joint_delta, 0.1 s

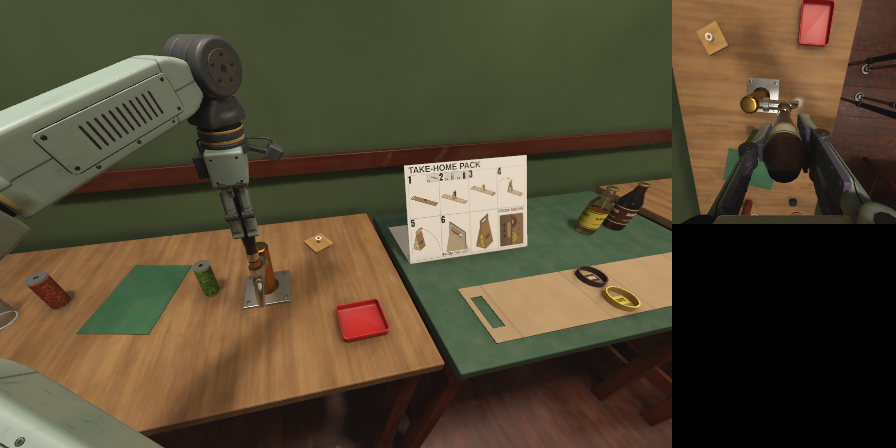R joints -66 118 68 99 58 105 44, 655 61 1082, 0 0 -100, -100 -5 0, 33. Torso joints 618. Base. Camera 241 -20 1363, 78 -18 -60, -22 -98 0

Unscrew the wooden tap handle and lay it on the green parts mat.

R498505502500496498222467 B500500500
